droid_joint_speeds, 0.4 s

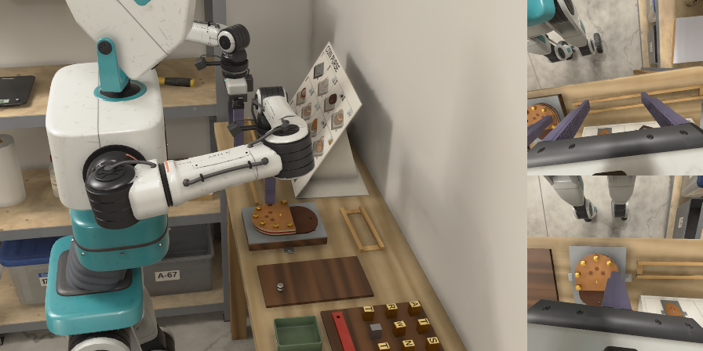R joints 97 -2 -98 86 -82 82 -82, 388 87 65, 0 0 -100, 18 98 0, 0. L joints 109 75 -99 127 100 -95 49, 344 314 128, 0 0 -100, 5 100 0, 120. Torso joints 384. Base. Camera 102 -1215 957, 17 83 -53, 98 -20 0

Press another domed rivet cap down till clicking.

[-0.06, 0.00, -0.05, 0.00, -0.05, -0.05, 0.00, 1.00, 0.00, -0.01, 0.00, -0.02, 0.00, 0.00, -0.01, 0.06, -0.002, 0.000, 0.000, 0.000]
